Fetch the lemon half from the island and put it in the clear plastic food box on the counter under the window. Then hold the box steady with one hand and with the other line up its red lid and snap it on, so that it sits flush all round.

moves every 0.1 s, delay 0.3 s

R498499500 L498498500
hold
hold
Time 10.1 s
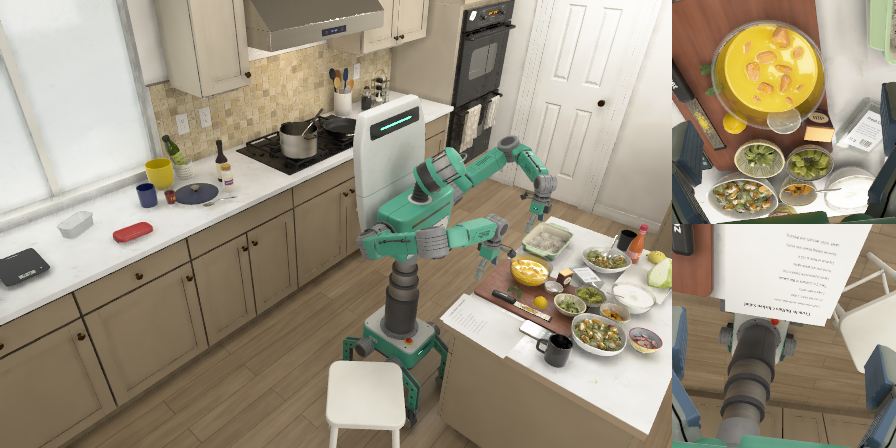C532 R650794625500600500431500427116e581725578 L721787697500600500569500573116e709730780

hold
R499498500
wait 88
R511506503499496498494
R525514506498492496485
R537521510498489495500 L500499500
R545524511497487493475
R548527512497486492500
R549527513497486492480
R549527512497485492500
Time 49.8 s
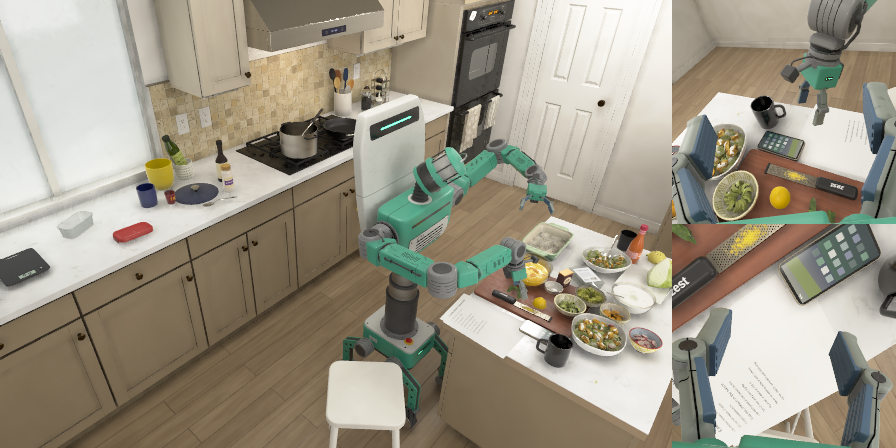C532 R686810616533594502507500400074e594761573 L706748667474524407404500526101e703742801

R540530531500493499500
R534526526500494499500
R527520519500496498500
R514510510
hold
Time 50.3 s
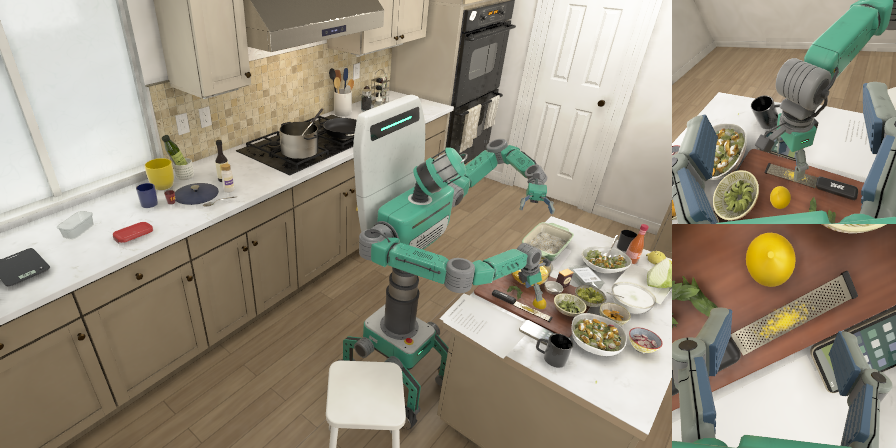C532 R710828634532594507519501402074e614773595 L706747667474524406404500526101e703742801

R499497497500500499500
hold
R498498499
hold
hold
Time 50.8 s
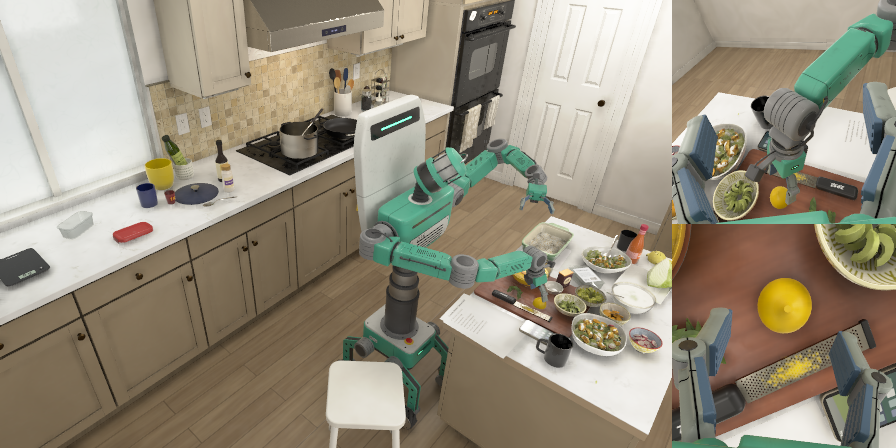C532 R717834639533594508523500403074e619777604 L706747667474524406404500527101e703741800

hold
hold
hold
hold
hold
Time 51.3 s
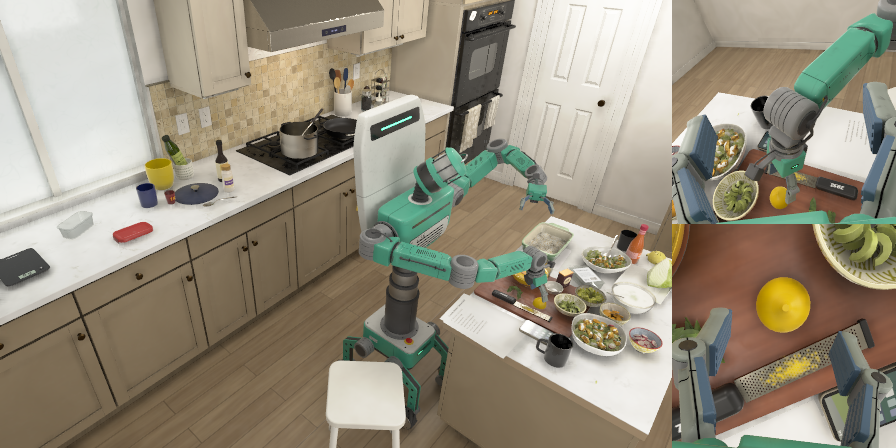C532 R717834639533594508523500403074e619777604 L706747667474524406404500527101e703741800

hold
hold
hold
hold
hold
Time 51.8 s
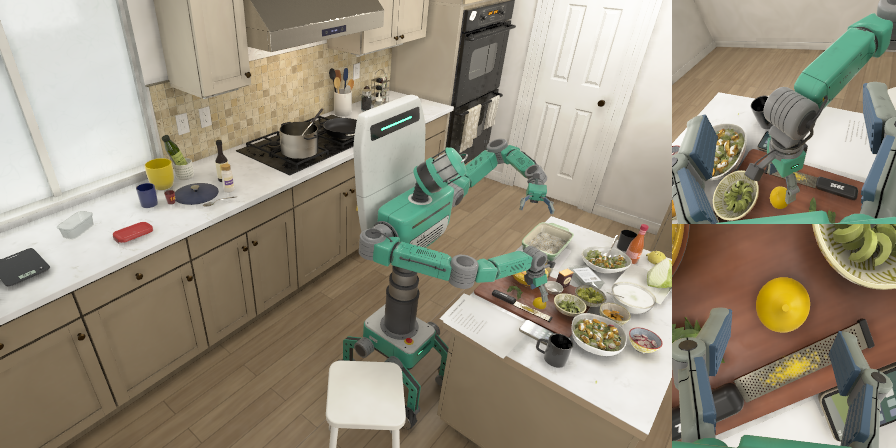C532 R717834639533594508523500403074e619777604 L706747667474524406404500526101e703742800

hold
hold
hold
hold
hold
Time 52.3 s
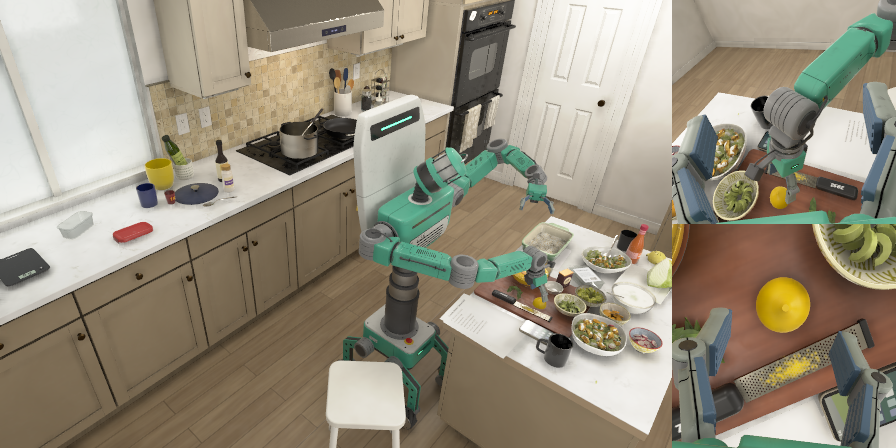C532 R717834639533594508523500403074e619777604 L706747667474524406404500526101e703742800

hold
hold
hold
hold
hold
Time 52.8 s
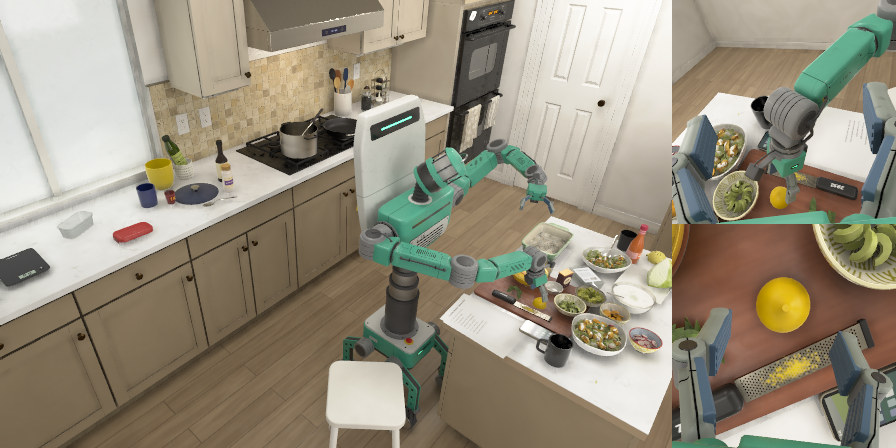C532 R717834639533594508523500403074e619777604 L706747667474524406404500526101e703742800

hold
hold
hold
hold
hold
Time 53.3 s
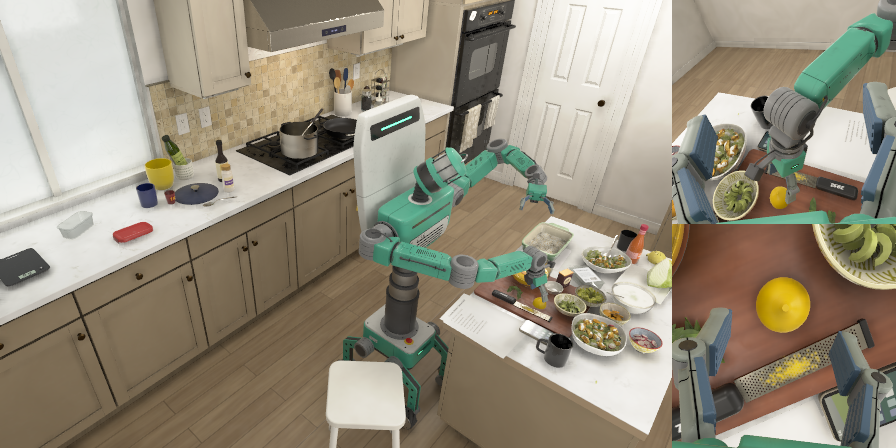C532 R717834639533594508523500403074e619777604 L706747667474524406404500527101e703741800

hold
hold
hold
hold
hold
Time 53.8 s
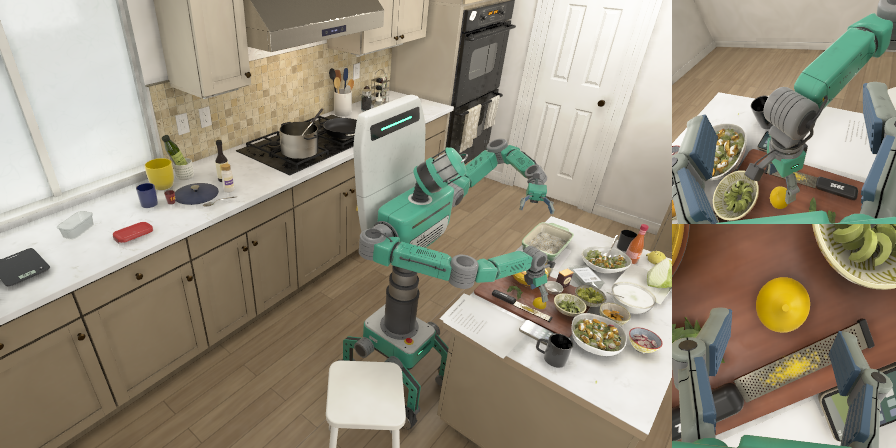C532 R717834639533594508523500403074e619777604 L706747667474524406404500526101e703741800

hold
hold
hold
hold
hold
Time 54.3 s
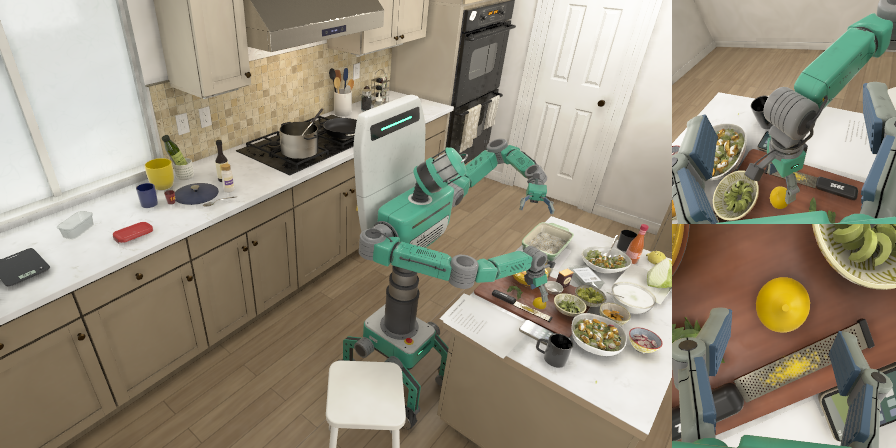C532 R717834639533594508523500403074e619777604 L706747667474524406404500527101e703741800

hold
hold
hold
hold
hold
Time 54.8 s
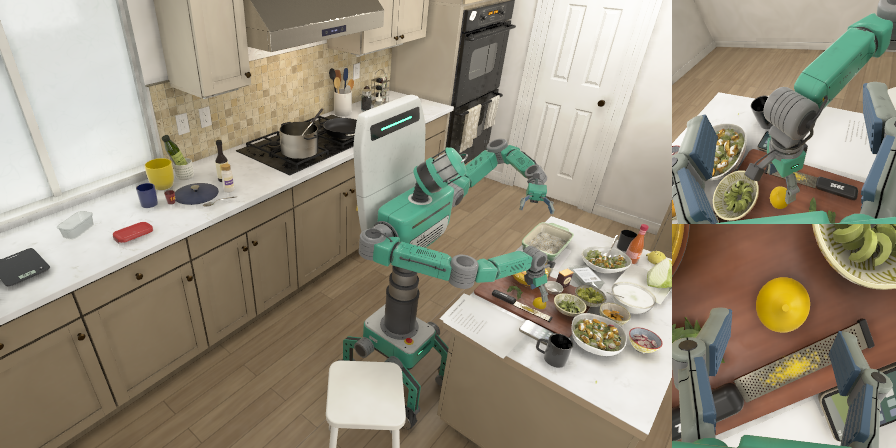C532 R717834639533594508523500403074e619777604 L706747667474524406404500527101e703741800

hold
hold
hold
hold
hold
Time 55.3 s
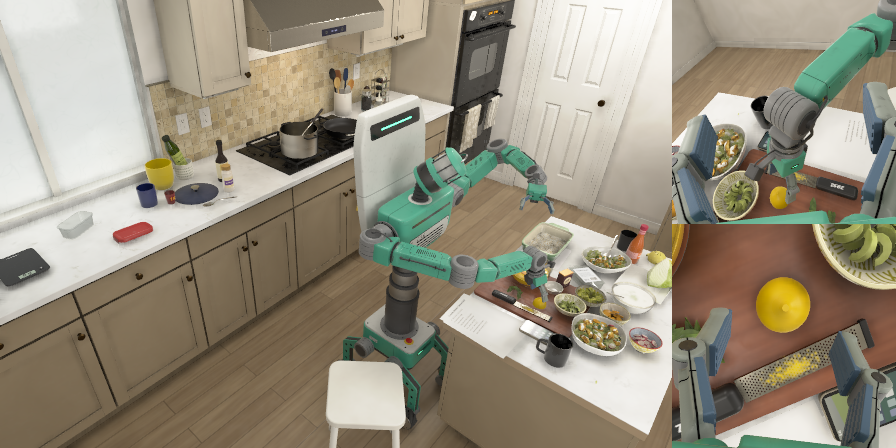C532 R717834639533594508523500403074e619777604 L706747667474524406404500526101e703742800

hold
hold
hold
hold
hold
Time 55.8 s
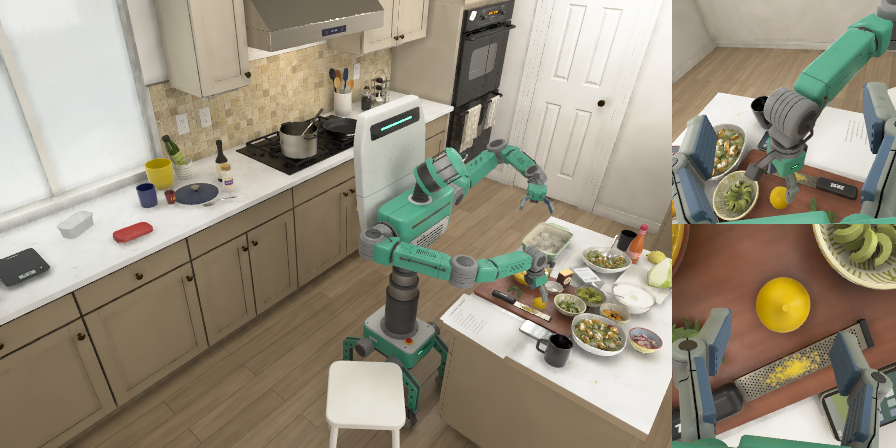C532 R717834639533594508523500403074e619777604 L706747667474524406404500526101e703742800

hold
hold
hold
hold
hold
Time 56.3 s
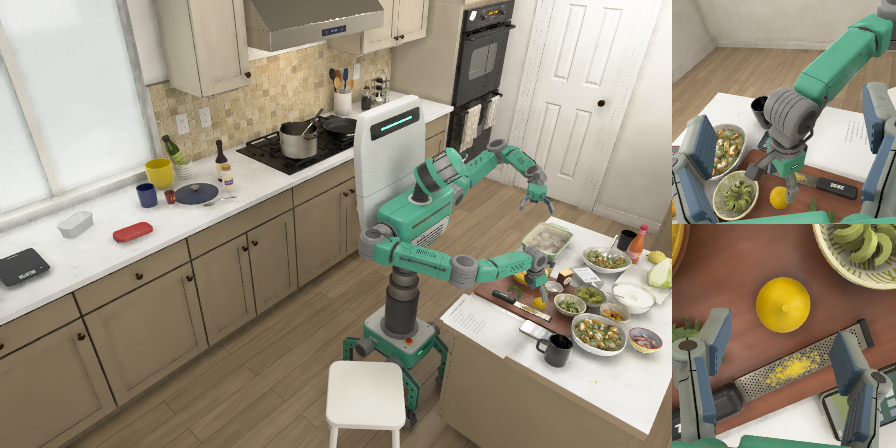C532 R717834639533594508523500403074e619777604 L706747667474524406404500526101e703742800

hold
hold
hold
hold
R499500500
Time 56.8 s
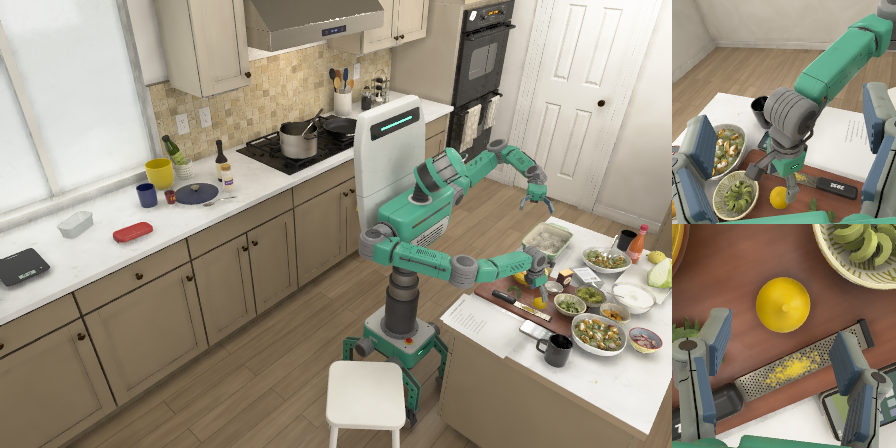C532 R717834639533594508523500403074e619777604 L706747667474524406404500526101e703741800

R503511501
R506522502
R507524503499500500500
R506521502
R505517502
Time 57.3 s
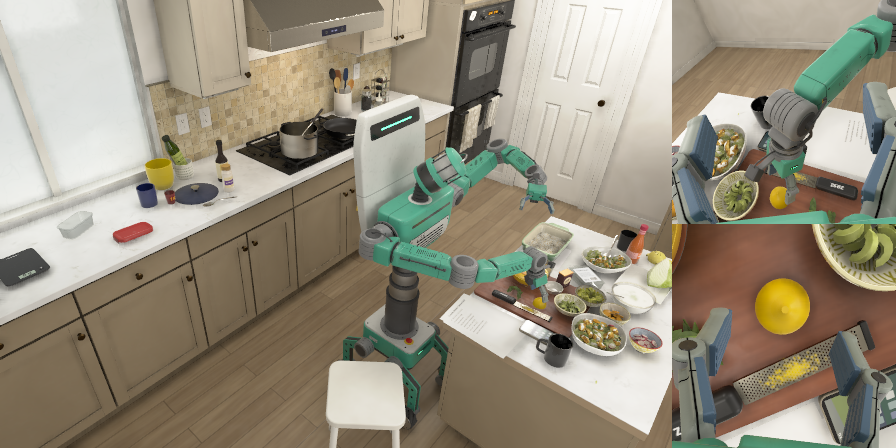C532 R718834639534594508523500403074e620778605 L706747667474524406404500526101e703741800

R503514502e505502517 L498498500
R501508501e506496514
hold
hold
R498498500500500500477
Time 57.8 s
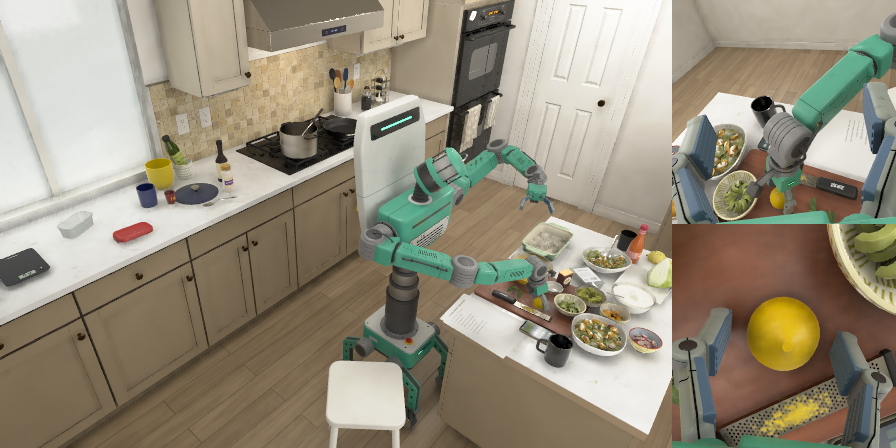C532 R722847640533594508523500403074e622783613 L706747667474524406404500526101e703741800

hold
hold
hold
hold
hold
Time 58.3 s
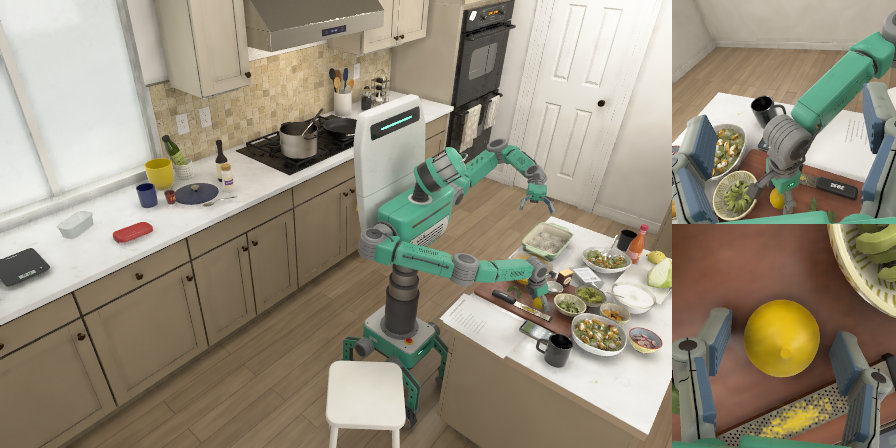C532 R722848640533594508523500403074e623782614 L706747667474524406404500527101e703741800

hold
hold
hold
hold
hold
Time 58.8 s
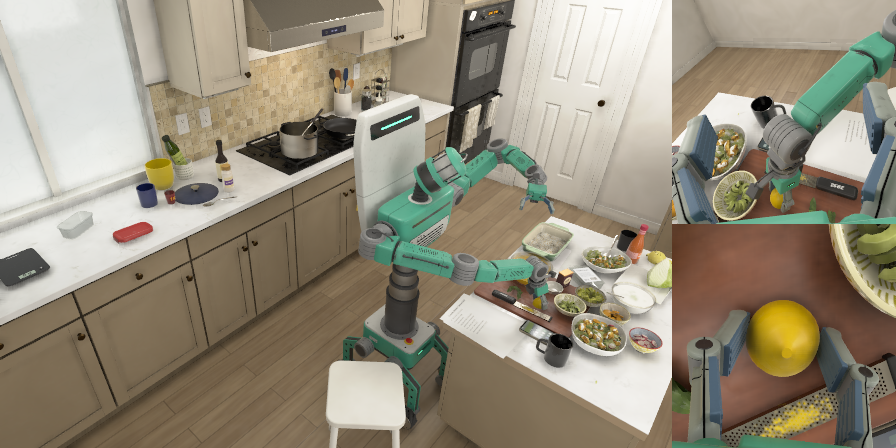C532 R722848640533594508523500403052e623782614 L706747667474524406404500526101e703741800

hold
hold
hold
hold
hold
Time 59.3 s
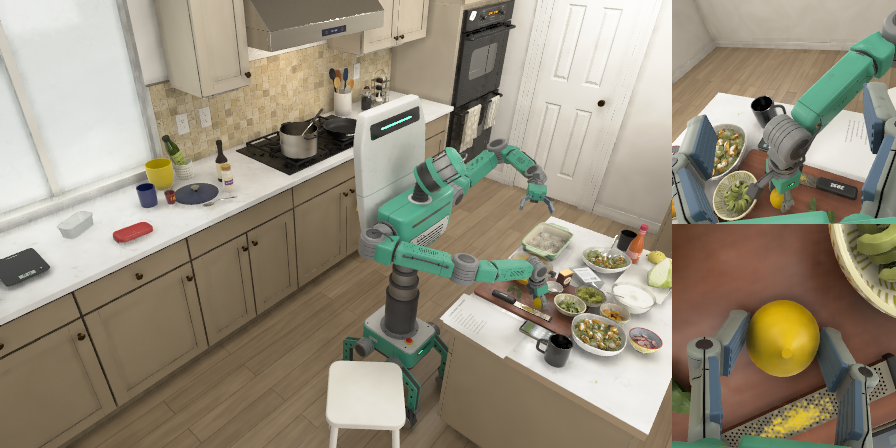C532 R722848640533594508523500403052e623782614 L706747667474524406404500526101e703741800

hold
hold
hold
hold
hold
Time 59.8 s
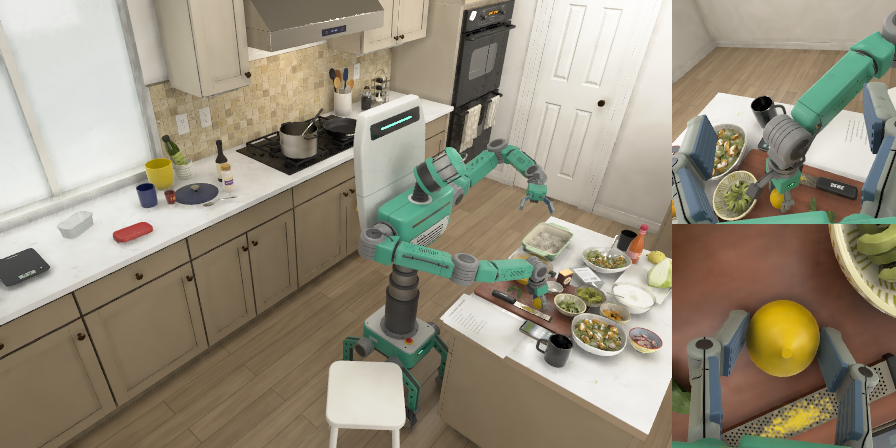C532 R722848640533594508523500403052e623782614 L706747667474524406404500527101e703741800

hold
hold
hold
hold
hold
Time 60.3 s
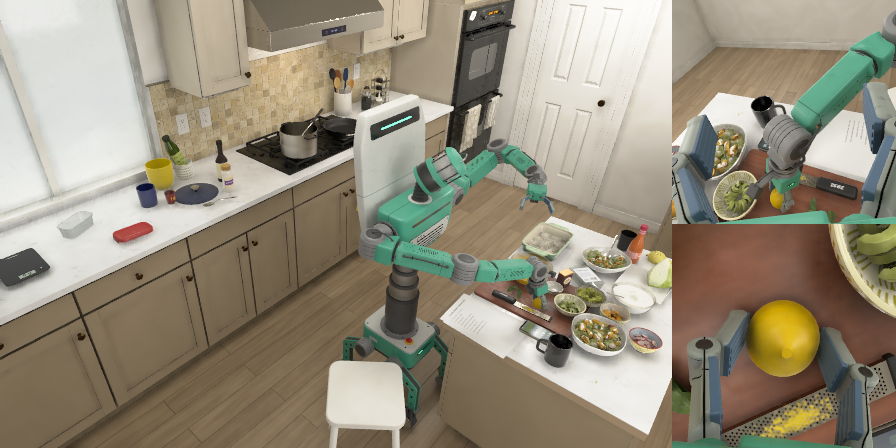C532 R722848640533594508523500403052e623782614 L706747667474524406404500526101e703741800

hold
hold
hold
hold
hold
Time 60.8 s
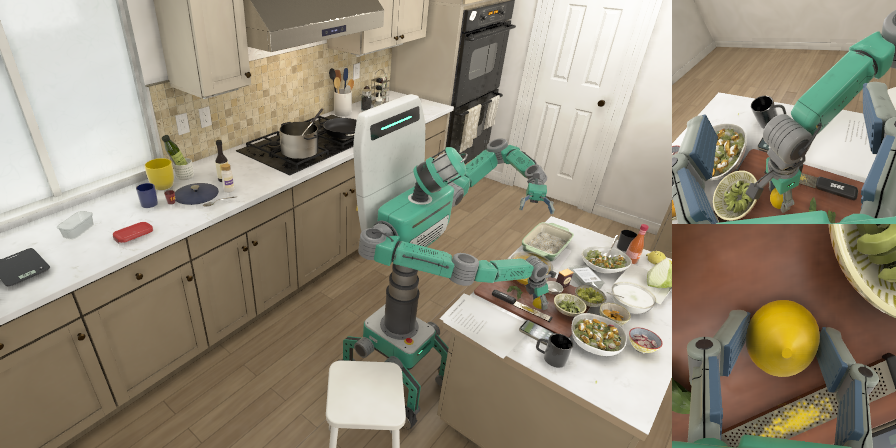C532 R722848640533594508523500403052e623782614 L706747667474524406404500526101e703741800

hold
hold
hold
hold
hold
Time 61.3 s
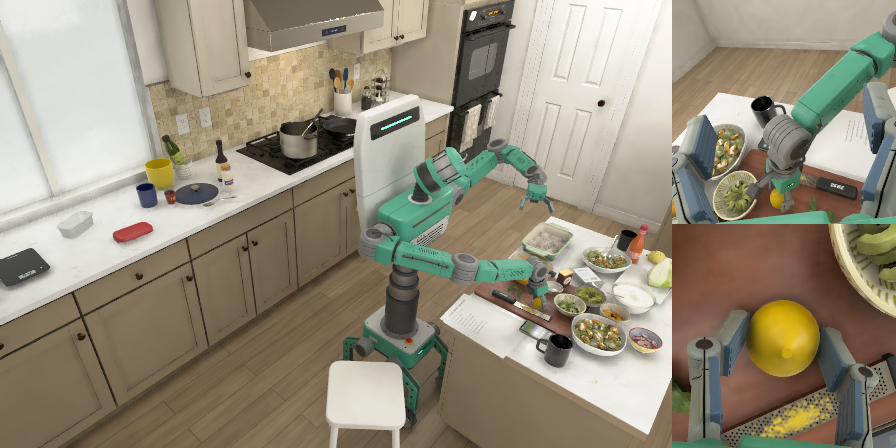C532 R722848640533594508523500403052e623782614 L706747667474524406404500527101e703741800

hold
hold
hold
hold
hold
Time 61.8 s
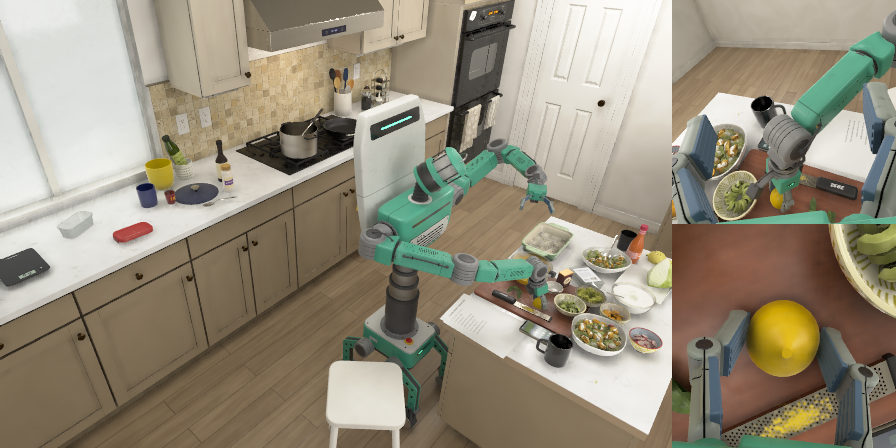C532 R722848640533594508523500403052e623782614 L706747667474524406404500527101e703741800

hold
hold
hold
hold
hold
